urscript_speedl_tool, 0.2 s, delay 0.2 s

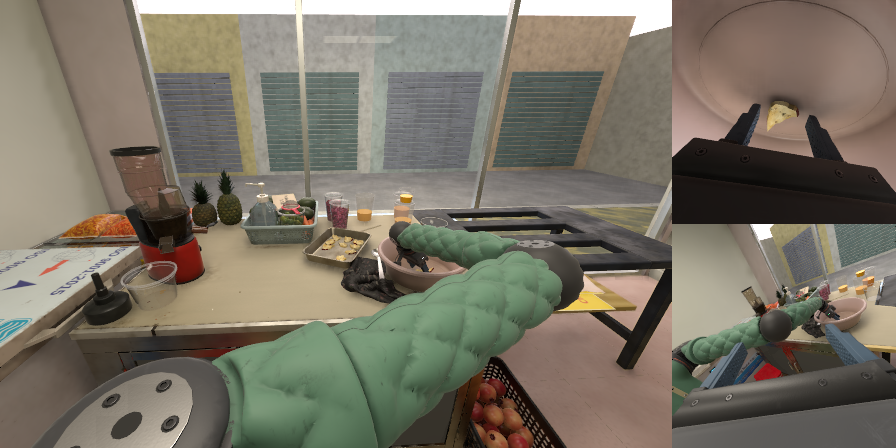R 550 176 237, -68 7 73, 73 21 65, 110. L 322 566 905, 46 85 26, -49 1 87, 64. Camera 1393, 0 38 92, 100 1 0

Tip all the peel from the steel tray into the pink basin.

speedl(in_tool([0.000, -0.001, -0.002, 0.00, 0.00, 0.00]), a=5) # right
rq_move(0) # right
speedl(in_tool([-0.040, 0.026, -0.149, -0.03, 0.29, 0.36]), a=5) # left
rq_move(107) # left
